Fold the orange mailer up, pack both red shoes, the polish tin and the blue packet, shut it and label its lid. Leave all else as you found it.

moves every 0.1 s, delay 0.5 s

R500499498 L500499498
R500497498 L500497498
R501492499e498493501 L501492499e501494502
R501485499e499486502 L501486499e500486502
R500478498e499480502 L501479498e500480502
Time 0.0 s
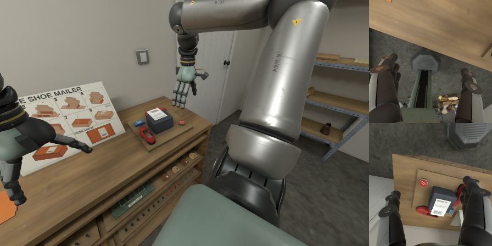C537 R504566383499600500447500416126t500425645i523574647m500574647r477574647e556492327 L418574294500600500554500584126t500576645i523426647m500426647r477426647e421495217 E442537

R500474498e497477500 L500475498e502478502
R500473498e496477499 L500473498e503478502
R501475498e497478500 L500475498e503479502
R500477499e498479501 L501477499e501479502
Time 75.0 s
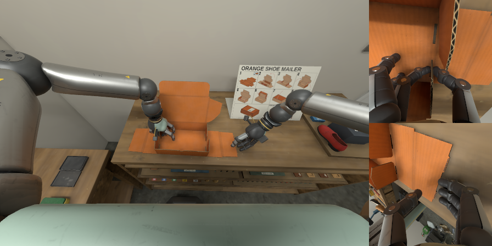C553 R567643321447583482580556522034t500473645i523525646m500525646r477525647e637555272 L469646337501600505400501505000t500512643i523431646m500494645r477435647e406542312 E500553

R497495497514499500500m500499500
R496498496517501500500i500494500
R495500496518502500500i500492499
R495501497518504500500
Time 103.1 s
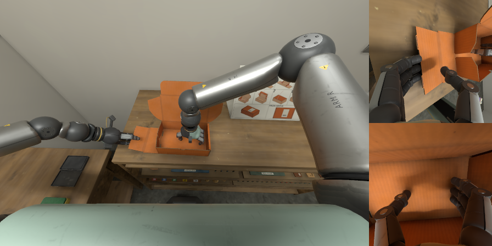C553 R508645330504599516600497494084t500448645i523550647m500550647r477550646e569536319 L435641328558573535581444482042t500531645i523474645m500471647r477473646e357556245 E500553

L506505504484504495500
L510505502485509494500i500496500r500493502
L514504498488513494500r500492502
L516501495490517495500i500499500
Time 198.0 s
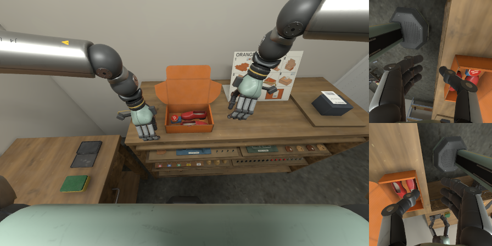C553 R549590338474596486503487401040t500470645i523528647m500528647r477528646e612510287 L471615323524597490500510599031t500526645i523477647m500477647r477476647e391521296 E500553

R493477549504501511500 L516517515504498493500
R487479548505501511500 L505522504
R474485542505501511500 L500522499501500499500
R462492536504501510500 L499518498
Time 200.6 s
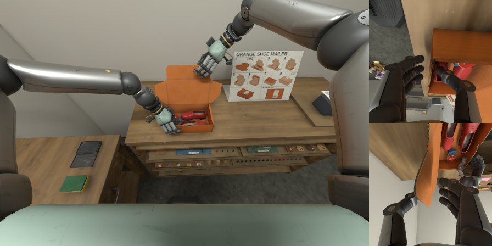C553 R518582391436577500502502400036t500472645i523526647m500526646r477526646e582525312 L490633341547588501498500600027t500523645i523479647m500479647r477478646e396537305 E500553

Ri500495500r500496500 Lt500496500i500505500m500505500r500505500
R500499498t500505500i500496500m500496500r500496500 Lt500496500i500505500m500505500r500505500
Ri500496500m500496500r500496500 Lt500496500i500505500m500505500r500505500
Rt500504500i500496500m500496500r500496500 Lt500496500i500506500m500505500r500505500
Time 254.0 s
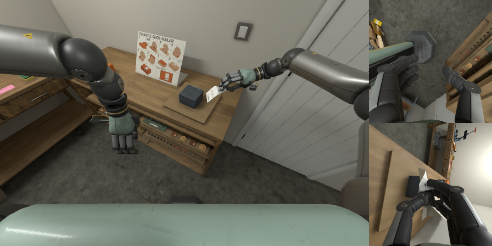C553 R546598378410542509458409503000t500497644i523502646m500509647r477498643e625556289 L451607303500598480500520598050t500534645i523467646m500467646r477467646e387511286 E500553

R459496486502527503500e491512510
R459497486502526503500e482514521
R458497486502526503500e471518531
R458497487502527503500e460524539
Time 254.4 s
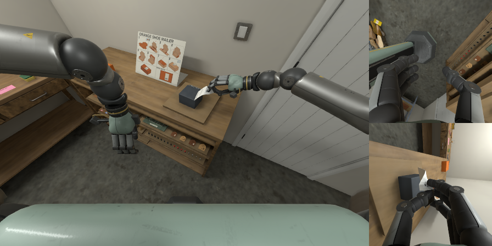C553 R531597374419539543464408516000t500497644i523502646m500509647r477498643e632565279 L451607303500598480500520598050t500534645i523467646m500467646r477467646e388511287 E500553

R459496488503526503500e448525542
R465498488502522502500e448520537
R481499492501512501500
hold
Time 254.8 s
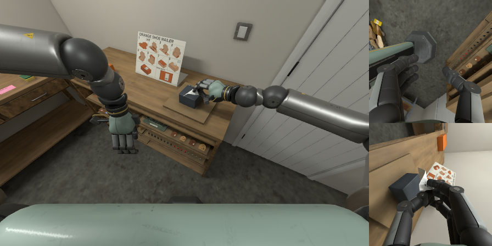C553 R514596370440535572476406525000t500497644i523502646m500509646r477498643e625571287 L451607303500598480500520598050t500534645i523467646m500467646r477467646e388511287 E500553

R502498499500501500500
hold
Rt500508497
R499499499
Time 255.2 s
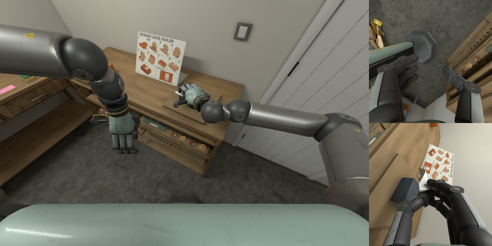C553 R499596366466531589489405529000t500497644i523502646m500509646r477498643e608579300 L451607303500598480500520598050t500534645i523467646m500467646r477467646e388511287 E500553

hold
hold
R502499499
hold
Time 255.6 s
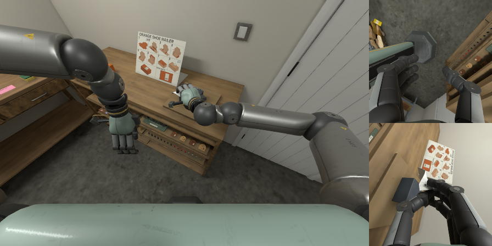C553 R499595366468531589489405529000t500497644i523502646m500509646r477498643e607580301 L451607303500598480500520598050t500534645i523467646m500467646r477467646e388511287 E500553

hold
hold
hold
B500503499
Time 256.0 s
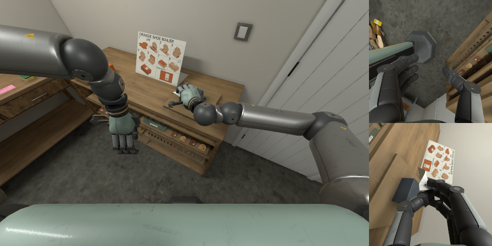C553 R499595366468531589489405529000t500497644i523502646m500509647r477498643e607579301 L451607303500598480500520598050t500534645i523467646m500467646r477467646e388511287 E500553

B501507497
B502511496
B502515495
B502519494
B503523492
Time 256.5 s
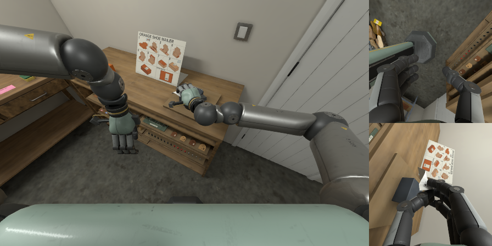C553 R499595366468531589489405529000t500497644i523502646m500509647r477498643e607579300 L451607303500598480500520598050t500534645i523467646m500467646r477467646e388511287 E500553

B504527491
B504531489
B504534488
B505538487
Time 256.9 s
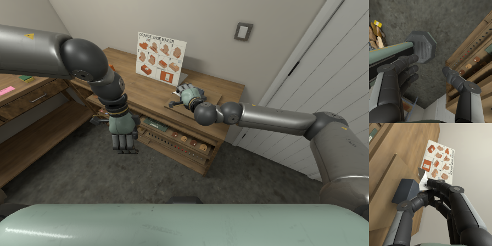C553 R499595366467531589489405529000t500497644i523502646m500509647r477498643e606579300 L451607303500598480500520598050t500534645i523467646m500467646r477467646e386511287 E500553

Rt500509496i500501501r500499500 B506542486
B506544485
B506547483
B507551482
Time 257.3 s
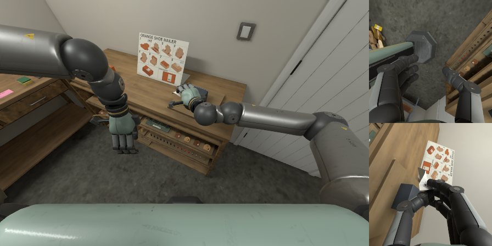C553 R499595366467531589489405529000t500497644i523502646m500509647r477498643e605579300 L451607303500598480500520598050t500534645i523467646m500467646r477467646e386511288 E500553

B508554482
B508557481
B508560479
B508561479
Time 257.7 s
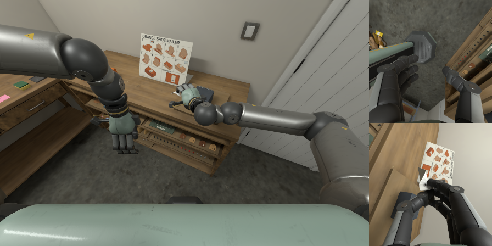C553 R499595366468531589489405529000t500497644i523503646m500509647r477498643e605579300 L451607303500598480500520598050t500534645i523467646m500467646r477467646e386511288 E500553

B509565478
B510565477
B510568476
B510569477
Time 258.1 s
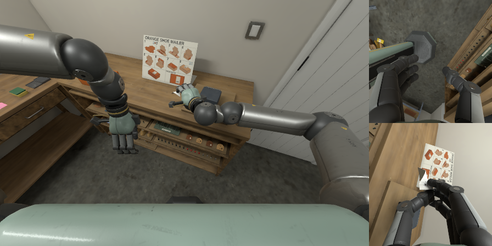C553 R499595366468531589489405529000t500497644i523503647m500509647r477498643e605579300 L451607303500598480500520598050t500534645i523467646m500467646r477467646e385511288 E500553

B510571476
B510572475
B511573475
B511575474
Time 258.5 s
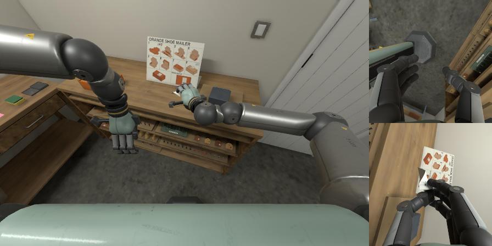C553 R499595366467531589489405529000t500497644i523503647m500509647r477498643e604580300 L451607303500598480500520598050t500534645i523467646m500467646r477467646e385511289 E500553

R500500500 B511575474
B511575474
B511574475
B511576474
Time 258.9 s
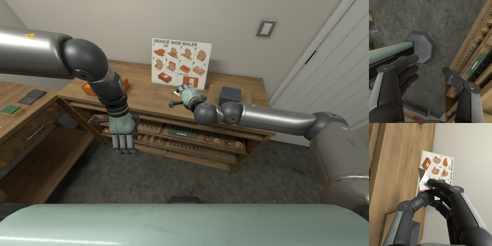C553 R499595366468531589489405529000t500497644i523503647m500509647r477498643e604580300 L451607303500598480500520598050t500534645i523467646m500467646r477467646e385511289 E500553

B511575474
B511574474
B511573475
B510572475
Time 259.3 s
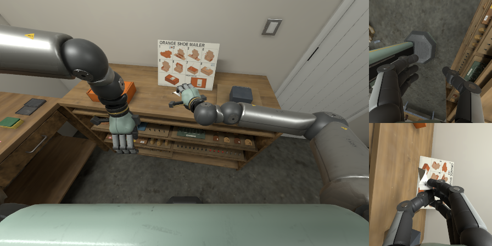C553 R499595366468531589489405529000t500497644i523503647m500509647r477498643e604579300 L451607303500598480500520598050t500534645i523467646m500467646r477467646e385511289 E500553

B510572475
B510569476
B510569477
B510567477
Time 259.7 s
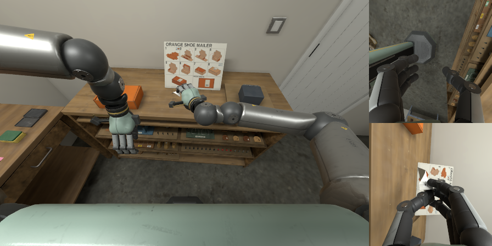C553 R499595366468531589489405529000t500497644i523503647m500509647r477498643e605579300 L451607303500598480500520598050t500534645i523467646m500467646r477467646e385511288 E500553

B509564478
B509562478
B508559479
B508557480
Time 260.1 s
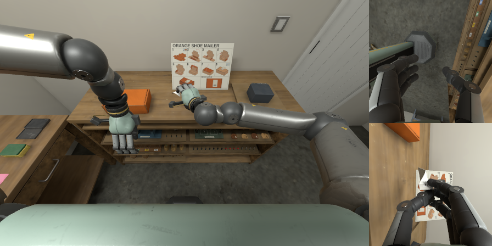C553 R499595366468531589489405529000t500497644i523503647m500509647r477498643e604579300 L451607303500598480500520598050t500534645i523467646m500467646r477467646e385511289 E500553

B508556481
B507552482
B506549483
B506545485
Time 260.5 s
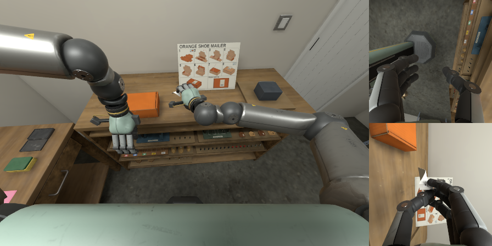C553 R500595366468531589489405529000t500497644i523503647m500509647r477498643e605579300 L451607303500598480500520598050t500534645i523467646m500467646r477467646e386511288 E500553

B506543486
B505539487
B505536487
B504531489
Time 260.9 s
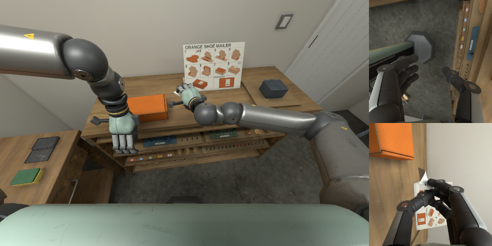C553 R499595366468531589489405529000t500497644i523503647m500509647r477498643e606579300 L451607303500598480500520598050t500534645i523467646m500467646r477467646e386511288 E500553

B504527491
B503523492
B503520493
B502516494
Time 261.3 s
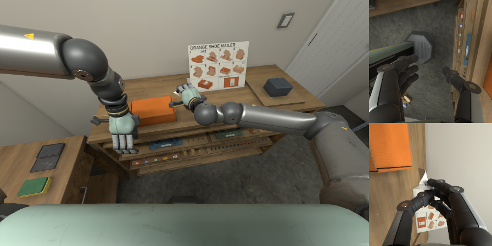C553 R499595366468531589489405529000t500497644i523503647m500509647r477498643e606579300 L451607303500598480500520598050t500534645i523467646m500467646r477467646e387511288 E500553

B501511496
B501507498
B501504499
hold
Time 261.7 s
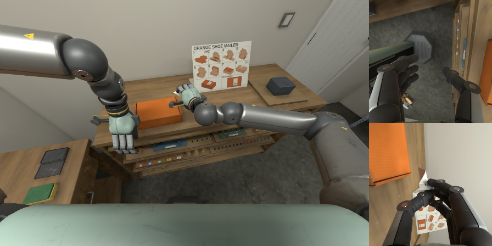C553 R499595366468531589489405529000t500497644i523503647m500509647r477498643e607579300 L451607303500598480500520598050t500534645i523467646m500467646r477467646e387511287 E500553

hold
hold
hold
R484499498501501500500t500507497i500499500m500483492 L490499519501497497500
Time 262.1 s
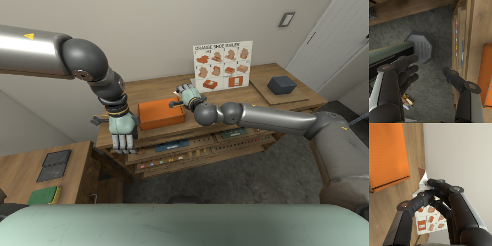C553 R499595366468531589489405529000t500497644i523503647m500509647r477498643e607579301 L451607303500598480500520598050t500534645i523467646m500467646r477467646e388511287 E500553

R468500498501502500500t500503499m500492497 L481499539503495494500t500496500i500504500m500503500r500504500
R459500499501503500500t500499500i500501500m500501500 L475501547503494493500t500492500i500507500m500507500r500507500
R459501499501504500500r500501500 L475501547503494493500t500489500i500510500m500510500r500510500e489509495
R463502498502503500500t500499500i500502500 L478499545503494493500t500488500i500512500m500511500r500511500e494507498
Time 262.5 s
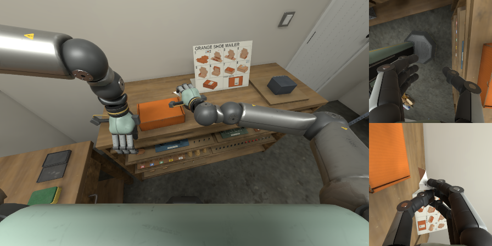C553 R499595366468531589489405529000t500497644i523503647m500509647r477498643e607579301 L451607303500598480500520598050t500534645i523467646m500467646r477467646e388511287 E500553

R466506497502503501500t500499500i500502500m500500499r500502500 L480498546504493493500t500488500i500512500m500511500r500511500e496508501
R475516497501503501500t500497500i500503500m500502499r500503500 L482500546504493493500t500489500i500511500m500511500r500511500e501508506
R486524498501503500500t500492500i500508500m500506500r500508501 L485501547503494493500t500496499i500501500m500501500r500501500e506508512
R495518499t500487500i500512500m500508500r500512502 L492503549503494492500t500489496i500505498m500505499r500506498
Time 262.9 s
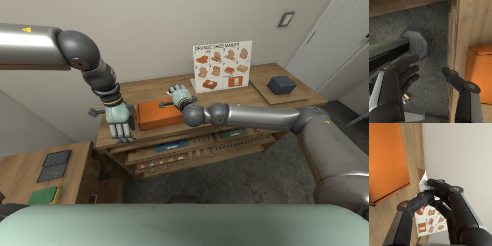C553 R486596366470530591490405529000t500496644i523503647m500511647r477498643e591578310 L444607319510598483495518598042t500530645i523471646m500471646r477471646e382516284 E500553

Rt500487500i500510500m500505500r500511503 L501505550503494492500t500498500i500502500m500501500r500502500e514517524
Rt500488500i500504500m500501500r500508502 L511507548503494493500t500499500i500501500m500501500r500501500e518519527
Rr500505501 L520509544502494493500t500493498i500504499m500504499r500504499
Rm500498500r500503501 L525510541502494492500t500501501i500500501m500500501r500500501
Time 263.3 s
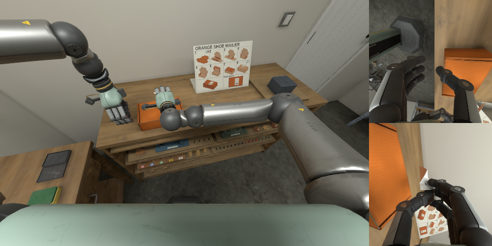C553 R473601365475528593492404527000t500495644i523506646m500512646r477500643e576571316 L435607340522597488487515598017t500518645i523484647m500483646r477484647e383519286 E500553

Rt500498501m500497500 L524509538503494493500i500500501r500499501
Rt500500501 L516505523502496495500t500496498i500503499m500503499r500503499
Rt500502501 L507501506t500502501i500501500m500502500r500501500
Rt500503500
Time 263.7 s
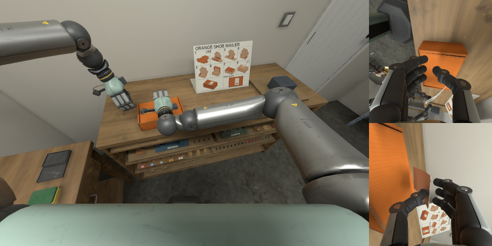C553 R472604365476528593492404527018t500481644i523515646m500518646r477511646e575569316 L437610362534594494480514597012t500514644i523486646m500484646r477486646e390526297 E500553

Rt500504500
Rt500504500
Rt500504500
R502500500t500503500 L502500500
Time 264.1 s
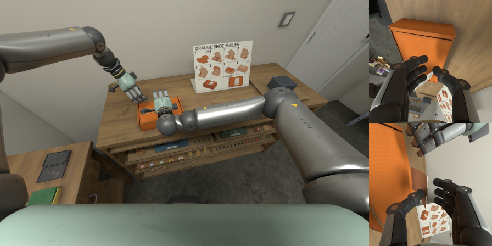C553 R472604365476528593492404527019t500478645i523514646m500515647r477514647e574570316 L444614375543590497475515596007t500512643i523488646m500486646r477487646e396531302 E500553

R502500500t500503500
hold
hold
hold
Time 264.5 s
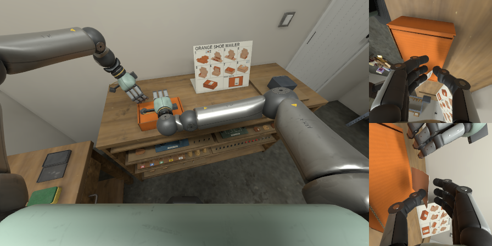C553 R472604365476528593492404527014t500482645i523514646m500514646r477514647e574570316 L444613375543590498475514596009t500514645i523487647m500487646r477487646e396531302 E500553

hold
R501504502501498497500
R501509505502496494500t500499500
R501511506502495493500
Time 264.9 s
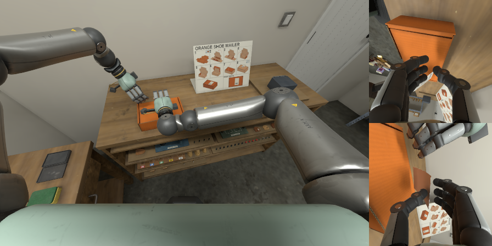C553 R472604365476528593492404527011t500485645i523514646m500514646r477514647e575569316 L445614375543590498475514596010t500514645i523487647m500487646r477487646e396531303 E500553

R501512504501496494500 L503499499500500501500
R501513499497497495500t500499500 L513502503499500503500
R501513495492498496500 L524504507499501506500
R503512494490500498500 L531506509499501507500
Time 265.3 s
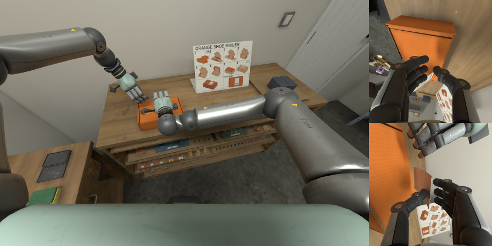C553 R472606366475528593489404526011t500486645i523514646m500514646r477514647e574568317 L445614375543590498475514596010t500514645i523487647m500487646r477487646e396531303 E500553

R504510494490500498500 L529505509499501506500
R501509494490500497500 L517503505499500504500
R500509495490500497500 L505501500
R499509496490500497500
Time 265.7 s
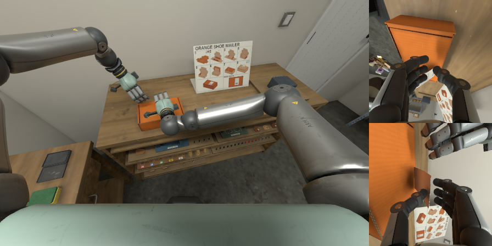C553 R472611367472532591479406527012t500485645i523514646m500514646r477514647e577575315 L448615377540592497475514596010t500514645i523487647m500487646r477487646e402531306 E500553

R500509497490500498500 L499499498
R501505498494501499500t500499499
R502501499
hold
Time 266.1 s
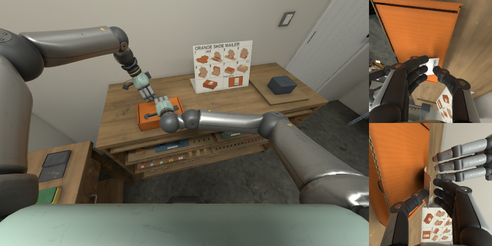C553 R472617365474547584475412541012t500484645i523514646m500514646r477514647e575597305 L456617380533594495474514596010t500514645i523487647m500487646r477487646e410531310 E500553

hold
hold
hold
Rt500500501
